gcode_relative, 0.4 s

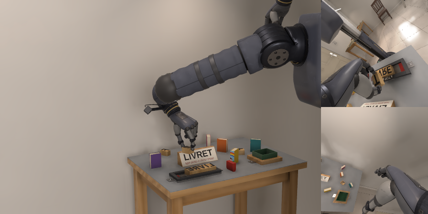R 438 58 1302, 0 0 -100, 100 0 0, 96, tips 15 -12 123, 21 106 124, 4 106 125, -13 107 122, -28 104 102. L 378 414 899, -1 -17 -98, 84 54 -10, 21, tips 15 -22 124, 16 -71 125, 6 -45 63, -10 -43 56, -22 -41 51. Camera -1010 715 1340, 97 -14 -20, -15 -99 -3

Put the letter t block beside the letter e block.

T1 G91 G1 X0.0 Y0.1 Z0.0
T2 G91 G1 X-55.2 Y31.0 Z-17.4 A-0.8 B1.5 C-13.7 S6.1
